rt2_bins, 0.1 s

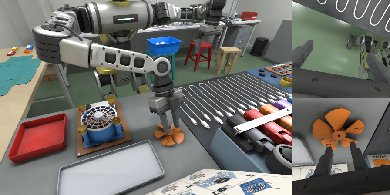R 539 -25 848, 41 5 -91, -13 99 -1, 35. L 266 381 972, 0 0 -100, 0 -100 0, 110. Base. Camera 789 -259 1223, -70 38 -60, 47 88 0

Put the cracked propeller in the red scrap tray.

0 128 128 128 128 127 128 173 128 128 128 128 128 128 0 128 128 128
